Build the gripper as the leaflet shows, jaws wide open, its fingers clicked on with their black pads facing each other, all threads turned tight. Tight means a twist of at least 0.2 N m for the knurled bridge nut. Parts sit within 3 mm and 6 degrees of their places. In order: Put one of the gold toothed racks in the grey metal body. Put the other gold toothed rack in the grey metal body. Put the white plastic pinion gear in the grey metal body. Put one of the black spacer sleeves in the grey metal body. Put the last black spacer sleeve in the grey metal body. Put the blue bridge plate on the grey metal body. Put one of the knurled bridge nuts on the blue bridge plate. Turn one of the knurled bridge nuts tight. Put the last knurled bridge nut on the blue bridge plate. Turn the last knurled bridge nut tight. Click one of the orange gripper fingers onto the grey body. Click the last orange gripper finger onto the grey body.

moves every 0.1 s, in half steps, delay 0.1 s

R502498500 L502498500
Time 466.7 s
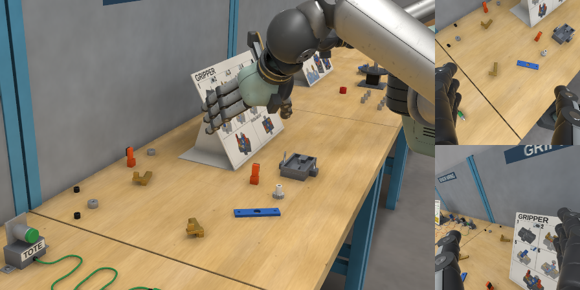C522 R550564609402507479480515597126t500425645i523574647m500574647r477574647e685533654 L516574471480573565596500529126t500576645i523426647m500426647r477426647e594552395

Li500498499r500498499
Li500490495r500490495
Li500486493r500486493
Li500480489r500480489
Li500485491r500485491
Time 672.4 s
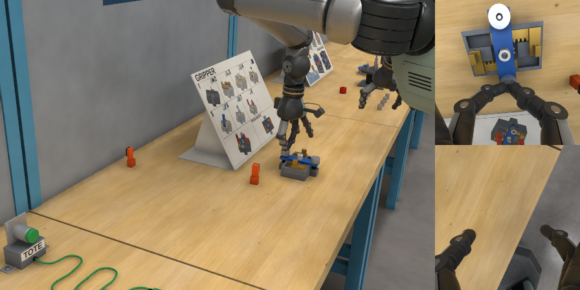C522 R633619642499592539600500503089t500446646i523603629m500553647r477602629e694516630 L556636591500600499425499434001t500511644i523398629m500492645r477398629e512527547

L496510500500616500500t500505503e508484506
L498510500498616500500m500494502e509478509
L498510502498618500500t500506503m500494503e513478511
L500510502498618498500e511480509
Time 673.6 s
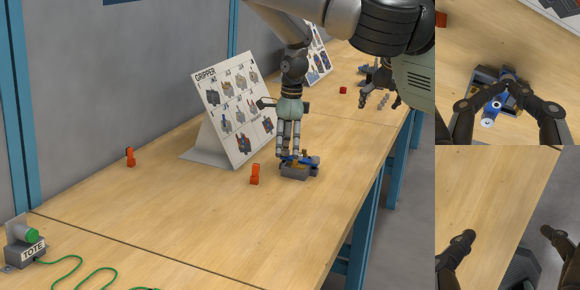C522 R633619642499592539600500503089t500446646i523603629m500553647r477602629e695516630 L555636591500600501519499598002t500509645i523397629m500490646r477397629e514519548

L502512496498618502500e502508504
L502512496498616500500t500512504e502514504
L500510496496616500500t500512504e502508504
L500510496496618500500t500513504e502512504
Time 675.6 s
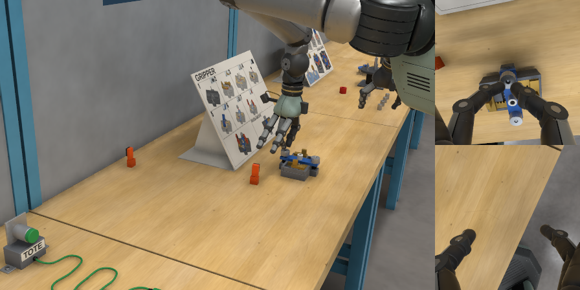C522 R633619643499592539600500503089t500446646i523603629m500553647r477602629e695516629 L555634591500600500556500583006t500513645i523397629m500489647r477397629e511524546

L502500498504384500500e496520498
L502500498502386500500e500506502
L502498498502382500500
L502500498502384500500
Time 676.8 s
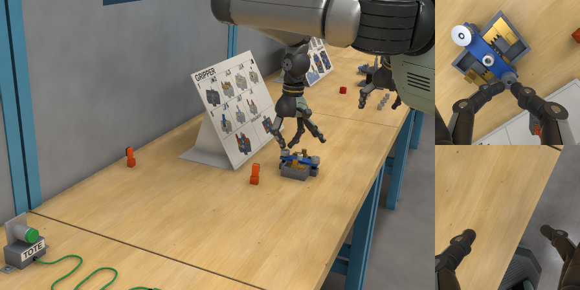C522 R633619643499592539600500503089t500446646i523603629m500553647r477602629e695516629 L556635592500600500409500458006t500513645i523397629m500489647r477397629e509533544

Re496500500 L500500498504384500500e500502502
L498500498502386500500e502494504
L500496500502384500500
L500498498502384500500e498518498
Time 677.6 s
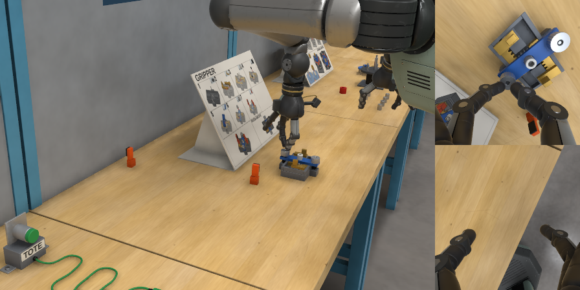C522 R633619643499592539600500503089t500446646i523603629m500553647r477602629e694516630 L555635592500600500535500406006t500513645i523397629m500489647r477397629e508536543

L500498498500500500500
hold
L500500498
L500510498
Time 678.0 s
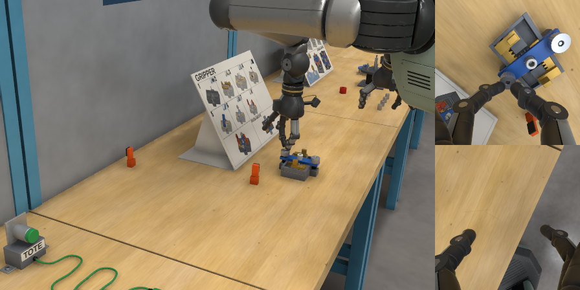C522 R633619643499592539600500503089t500446646i523603629m500553647r477602629e694516630 L555635592500600500535500406006t500513645i523397629m500489647r477397629e508537543

L498518498500508500500
L498514498500548500500e505496508
L500510494498592500500e505486508
L500508494496612500500e507484510
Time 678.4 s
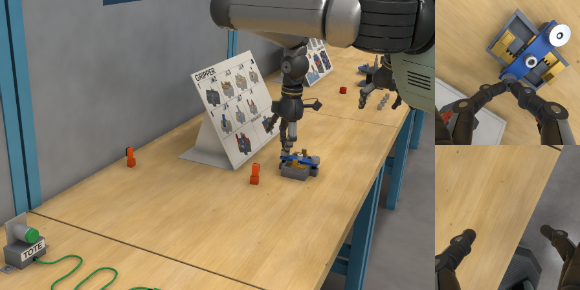C522 R633619642499592539600500503089t500446646i523603629m500553647r477602629e694516629 L555636592500600501502501400005t500513645i523397629m500491646r477397629e509535544

L500508494496618500500t500499500e509482511
L500508494498616500500m500498502
L498508494498618500500t500498499
L498508494496618502500m500497502
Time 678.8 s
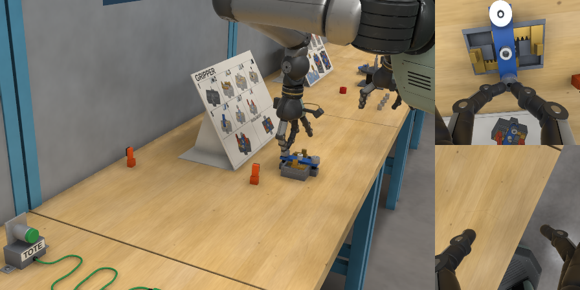C522 R633619643499592539600500503089t500446646i523603629m500553647r477602629e694516630 L556636592500600501425501434005t500513645i523397629m500491646r477397629e510531545

L496508496496616502500e511476513
L496508496498618502500e511474511
L496508496498618500500m500497503e509478509
L496508494496618502500m500498502e511482511
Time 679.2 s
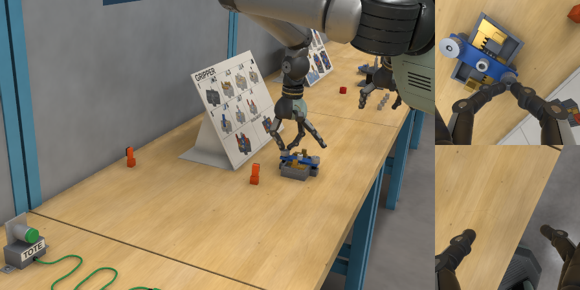C522 R633619643499592539600500503089t500446646i523603629m500553647r477602629e694516629 L556636592500600501400500503005t500513645i523397629m500490645r477397629e511526546

L496508494498618502500t500495498i500502502m500504499r500502502e515478513
L497508492498618502500t500499500i500500501m500499501r500500501
L494508494496616502500
L494506494496616502500t500500501m500496503e504500504
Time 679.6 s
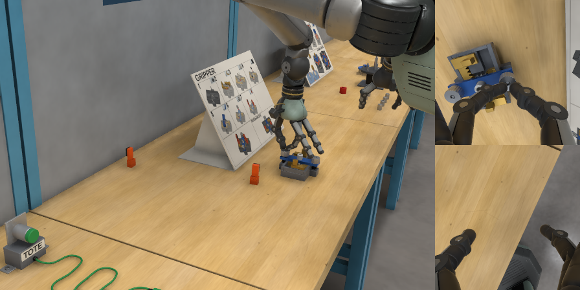C522 R633619643499592539600500503089t500446646i523603629m500553647r477602629e694516629 L556637592500600500446500584001t500511644i523397629m500493645r477397629e515520548

L494506494498618502500t500501501m500495503
L496506494498618500500i500499499r500499499e498510500
L496506494496618500500i500498498m500493504r500498498
L496508494496618502500t500502501e502510504
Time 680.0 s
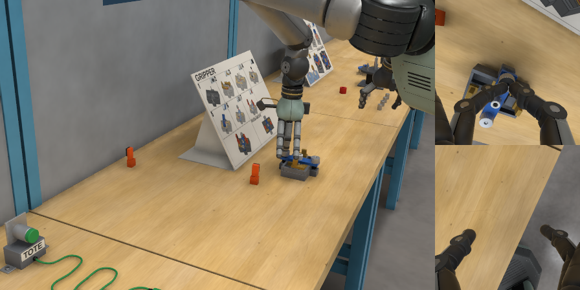C522 R633619643499592539600500503089t500446646i523603629m500553647r477602629e694516629 L555637591500600500529500596000t500511645i523399631m500493645r477399631e514520548

L496508496498618502500m500492504e504504504
L496508496498616500500m500491504e498512500
L496508496496618500500m500490504e500506502
L494508496496616502500m500489504e502508504
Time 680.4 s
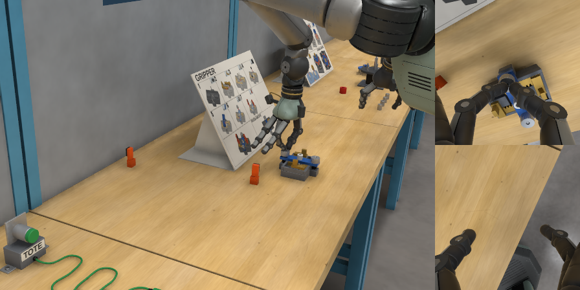C522 R633619643499592539600500503089t500446646i523603629m500553647r477602629e694516629 L555637592500600500592500540000t500511645i523399631m500493645r477399631e514520548

L494508496498618502500t500502500e504504504
L496508496498616500500t500502500m500488504
L496508496498608500500m500488504
L496508496498570502500m500487505
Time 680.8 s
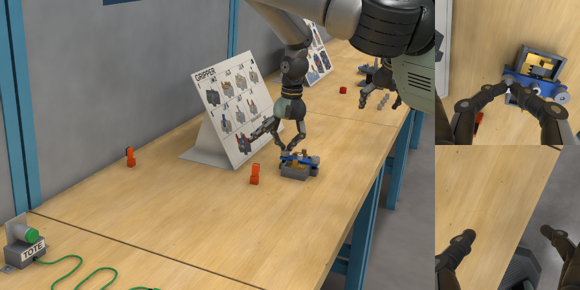C522 R633619643499592539600500503089t500446646i523603629m500553647r477602629e694516629 L555637592500600500591500458002t500513645i523399631m500493645r477399631e516518549

L496506496m500486505
L494496496t500501501
L494486496500492500500m500485505
L498486496502452500500t500499500
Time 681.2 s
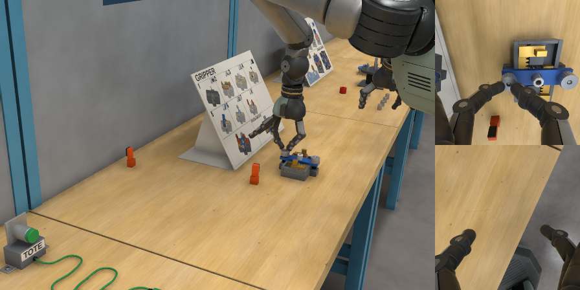C522 R633619643499592539600500503089t500446646i523603629m500553647r477602629e694516629 L555636592499600500586501448011t500513645i523399631m500485649r477399631e516516549

L500492496502410500500m500504499
L500498494502388500500m500509497
L502500496502386500500m500510497
L502500496502384500500e490524495
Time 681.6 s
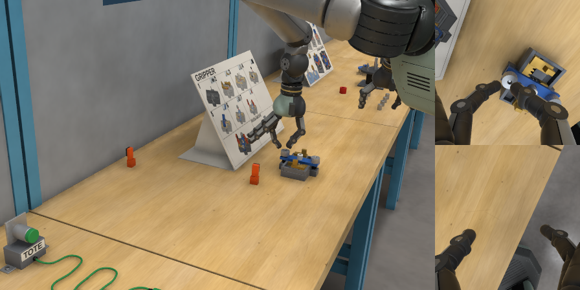C522 R633619643499592539600500503089t500446646i523603629m500553647r477602629e695516629 L555635591499600500597501523008t500513645i523399631m500487648r477399631e513521547

L500500496504384500500m500503499
L502498498504386500500
L502500496502388500500
L502500496502384500500e492522496
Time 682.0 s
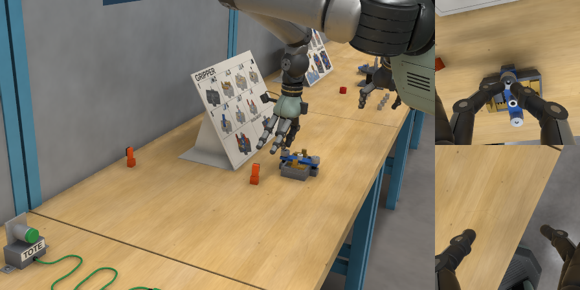C522 R633619643499592539600500503089t500446646i523603629m500553647r477602629e695516629 L555635591499600500547500588006t500513645i523399631m500489647r477399631e511526545

L502500496502382500500
L502498498502386500500e496512498
L502498498504386500500
L502498498504384500500e498514498
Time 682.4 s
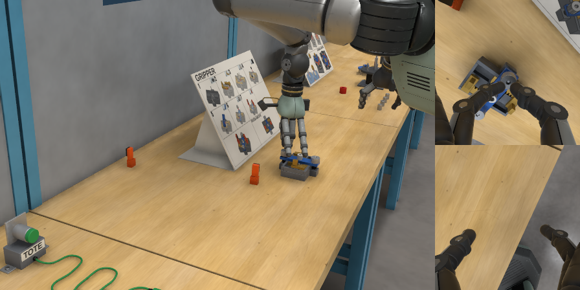C522 R633619643499592539600500503089t500446646i523603629m500553647r477602629e695516629 L555635591500600500463500593005t500513645i523399631m500489647r477399631e509530544

L502500498502382500500
L500500500502384500500
L502500498502384500500e498518500
L500498498502386500500e502496504
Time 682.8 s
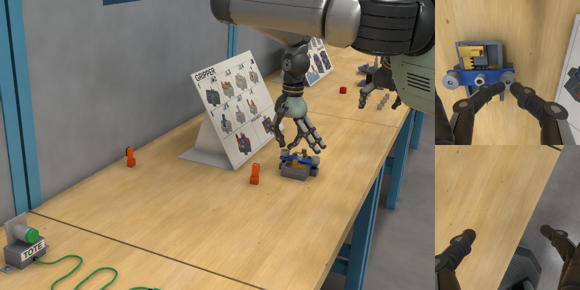C522 R633619643499592539600500503089t500446646i523603629m500553647r477602629e695516629 L555635591499600500409499541005t500513645i523399631m500489647r477399631e509533543

L502498500502384500500
L502498500504386500500e500502500
L500500498502386500500e500498504
L498498500502384500500e500502502
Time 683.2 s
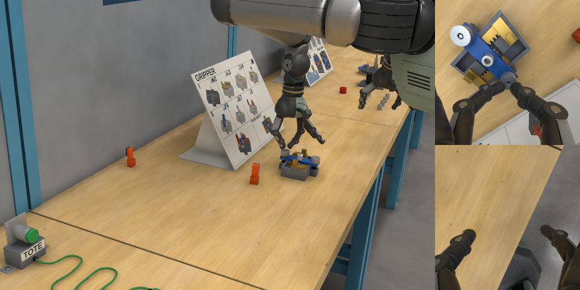C522 R633619643499592539600500503089t500446646i523603629m500553647r477602629e694516629 L555635591499600500415500448005t500513645i523399631m500489647r477399631e509533544

L500498498502386500500e500502502
L500500496504382500500e500496500
L500498498504384500500
L500500498502386500500
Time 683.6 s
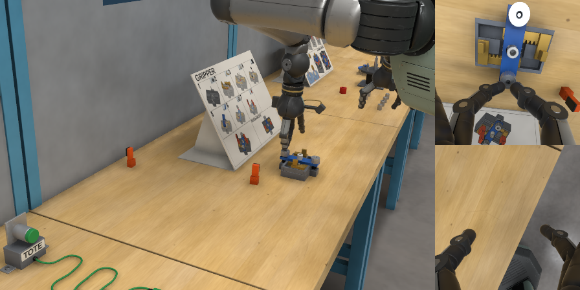C522 R633619643499592539600500503089t500446646i523603629m500553647r477602629e695516629 L555635592499600500473500404005t500513645i523399631m500489647r477399631e509533544

L498498498502392500500e498520498
L498498498502434500500
hold
L502500498500496500500
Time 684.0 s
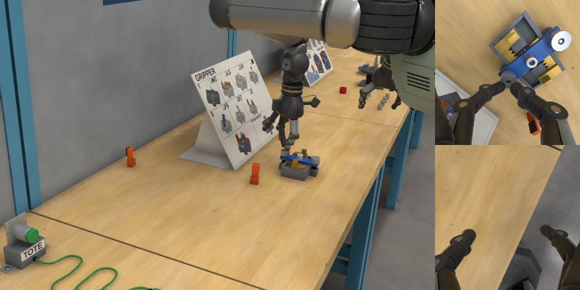C522 R633619643499592539600500503089t500446646i523603629m500553647r477602629e695516629 L555635592500600500535500406005t500513645i523399631m500489647r477399631e508536543

L502498498
hold
L500500498
L500510496
L500520496500508500500
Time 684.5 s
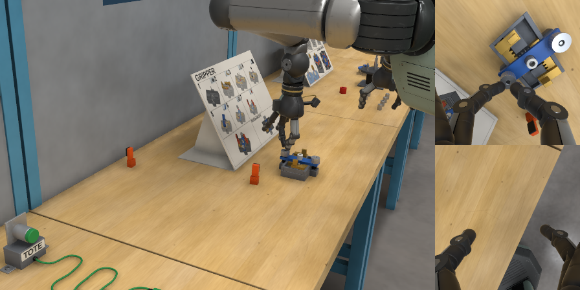C522 R633619643499592539600500503089t500446646i523603629m500553647r477602629e695516629 L555635592500600500535500406005t500513645i523399631m500489647r477399631e508537543

L502516498500548500500
L502510496498592500500e507486510
Re498500500 L502510496496612500500e507480510
L502510496496616500500m500498502e507484510
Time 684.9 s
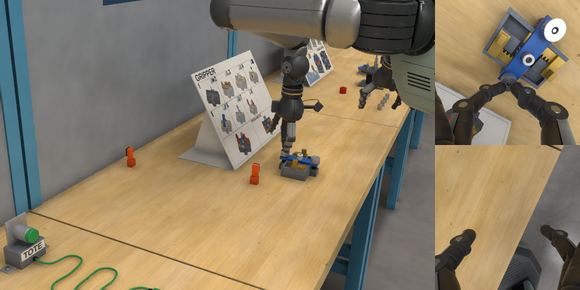C522 R633619642499592539600500503089t500446646i523603629m500553647r477602629e694516629 L555636592499600501492501400005t500513645i523399631m500491645r477399631e509534544

L500510494496618500500e505484508
L500508494498616500500t500498499m500497502e507480508
Re502506502 L500508494498618500500
L498508494496618500500t500497499
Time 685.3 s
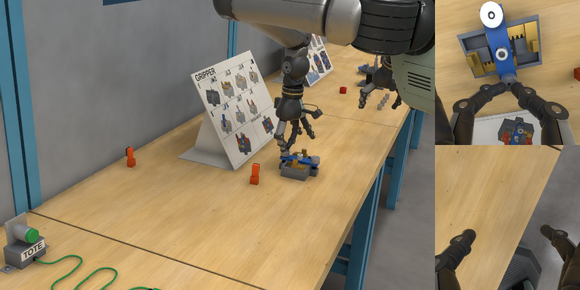C522 R633619643499592539600500503089t500446646i523603629m500553647r477602629e694516630 L556637592500600501419500442005t500514645i523399631m500491645r477399631e510529545

L498508494496618502500m500496503
L498508496498618502500
L496508496498616500500t500496499m500495503e515478513
L496508496498618500500
